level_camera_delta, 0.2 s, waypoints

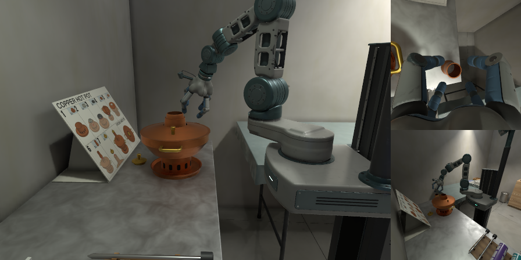R -10 230 1119, -30 89 35, 75 0 66, 73, tips 0 -46 158, 46 0 157, 0 46 158, -46 0 158. Base. Camera 1223, 0 28 96, 100 0 0

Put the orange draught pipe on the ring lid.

R505520517500505500501i500500500m500500500r500500500
